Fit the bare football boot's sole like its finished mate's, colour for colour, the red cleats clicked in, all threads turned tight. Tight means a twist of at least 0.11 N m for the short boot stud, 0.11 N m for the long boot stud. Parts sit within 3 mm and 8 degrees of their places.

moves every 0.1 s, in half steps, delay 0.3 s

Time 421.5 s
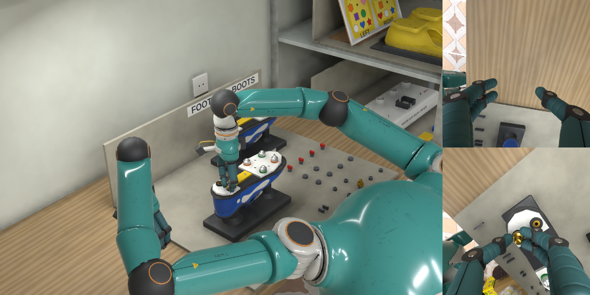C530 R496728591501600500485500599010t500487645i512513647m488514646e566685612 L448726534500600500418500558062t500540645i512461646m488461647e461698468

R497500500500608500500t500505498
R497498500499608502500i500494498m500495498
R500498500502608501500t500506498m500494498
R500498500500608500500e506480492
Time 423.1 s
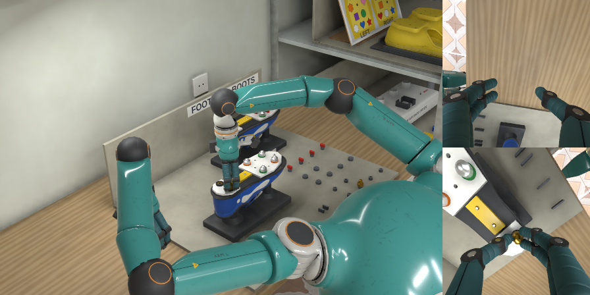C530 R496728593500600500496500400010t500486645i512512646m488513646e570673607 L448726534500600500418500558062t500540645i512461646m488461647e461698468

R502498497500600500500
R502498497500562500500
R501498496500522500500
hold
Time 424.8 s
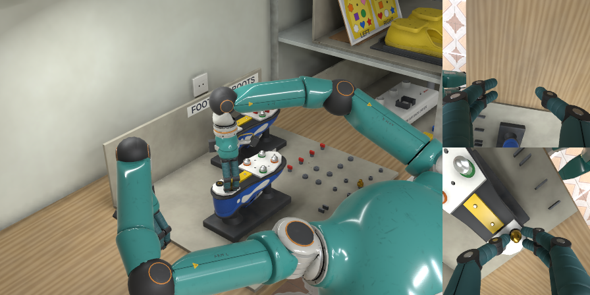C530 R495727592502600496538495408018t500482645i512516646m488517646e568677608 L448726534500600500418500558062t500540645i512461646m488461647e461698468

R500500497500394500500
R500500497500394500500
R500500497500394500500e496502495
R502500497500394500500
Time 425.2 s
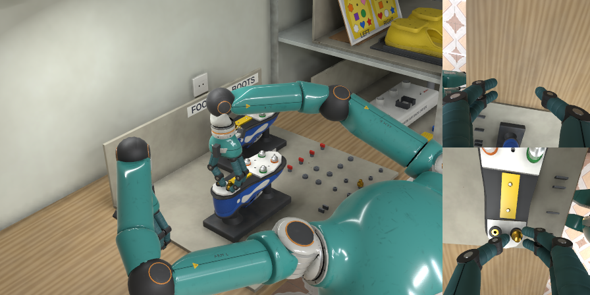C530 R495727592504600498593496463020t500481645i512518646m488518646e566680608 L448726534500600500418500558062t500540645i512461646m488461647e461698468

R502500497500394500500
R503500500500396500500
R503500500500396500500
R503500500500394500500
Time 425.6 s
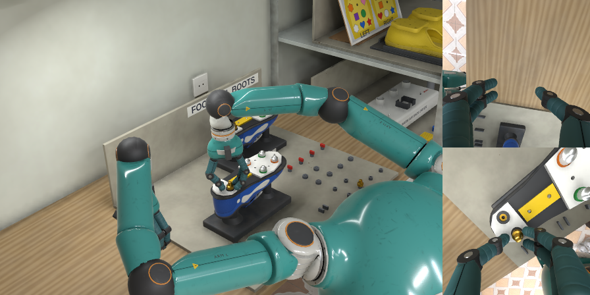C530 R495727591504600502592496540020t500480645i512518646m488518646e565681608 L448726534500600500418500558062t500540645i512461646m488461647e461698468

R503500500498394499500
R503500500498394499500
R502500501500394500500
R502500501500394500500
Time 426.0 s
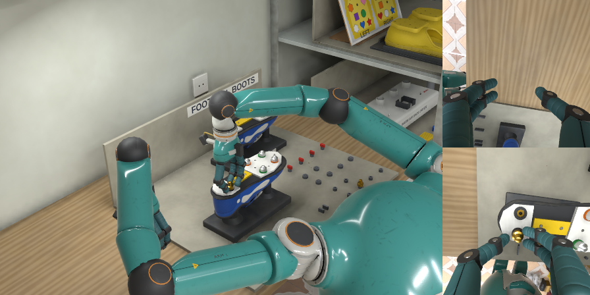C530 R496727591502600504536496593020t500480645i512518646m488518646e566683610 L448726534500600500418500558062t500540645i512461646m488461647e461698468

R503500502500394500500
R502502504500394500500
R500500503500394500500
R500500503498400499500
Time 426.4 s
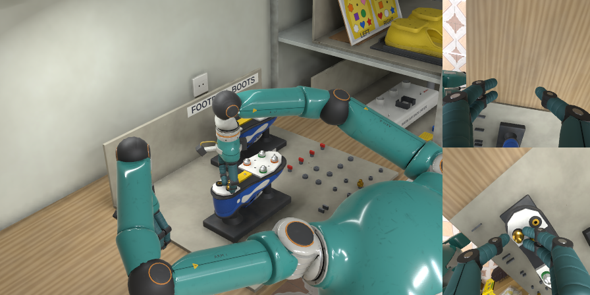C530 R496727591499600504468496595020t500480645i512518646m488518646e567684612 L448726534500600500418500558062t500540645i512461646m488461647e461698468

R502500501500430500500
R502500501500462500500
R500500500501484498500
hold
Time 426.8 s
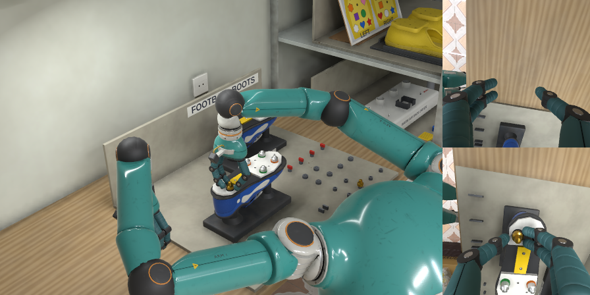C530 R497727592496600502412496547020t500480645i512518646m488518646e567687615 L448726534500600500418500558062t500540645i512461646m488461647e461698468

R501500498500500500500
hold
hold
hold
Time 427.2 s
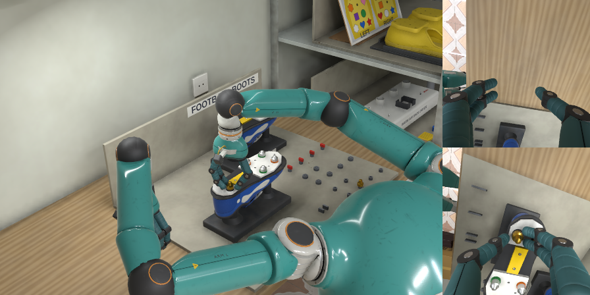C530 R497727592496600502407496537020t500480645i512518646m488518646e567688616 L448726534500600500418500558062t500540645i512461646m488461647e461698468

Rt500504500i500497500m500496500
R502502501t500505500i500496500m500495500
R502502501500502500500t500505500i500496500
Rt500505500i500499500m500495500
Rt500505500i500501500m500499500
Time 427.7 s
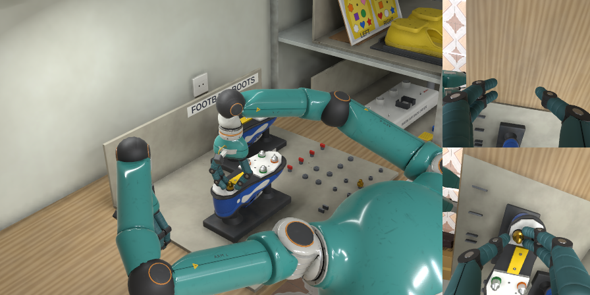C530 R497727592496600502407496538015t500483646i512516646m488516647e568688616 L448726534500600500418500558062t500540645i512461646m488461647e461698468

Rt500501500i500499500
R500500500500502500500t500507496i500493497m500493497
Rt500513493i500487495m500488495
R500500500500502500500t500514493m500487495
R500498500500510500500i500488496
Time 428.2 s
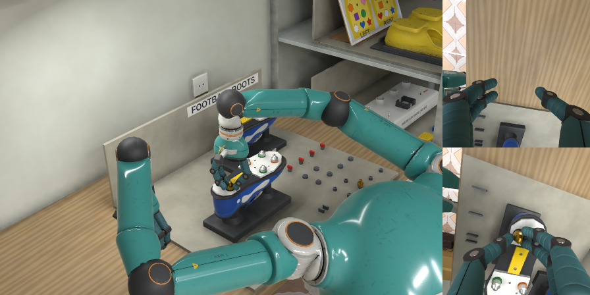C530 R497728592496600502408496538011t500487646i512516647m488514647e568688616 L448726534500600500418500558062t500540645i512461646m488461647e461698468

R498498499500546500500m500489496
R500498497500586500500m500490496e500482490
R500498497502606501500
R498498496502610501500
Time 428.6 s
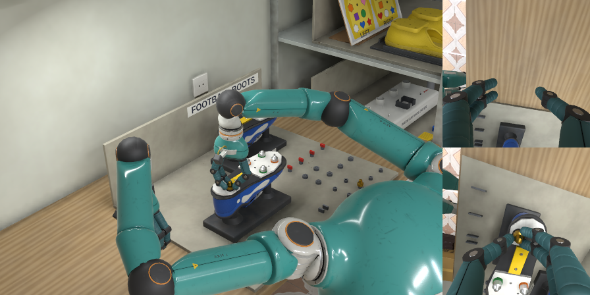C530 R497728592496600502409496542008t500488645i512514646m488512646e568688616 L448726534500600500418500558062t500540645i512461646m488461647e461698468

R497498498500612500500t500515493i500488495m500489495
R498498499500612500500
R498498499502610501500
R497498500502610501500i500487495
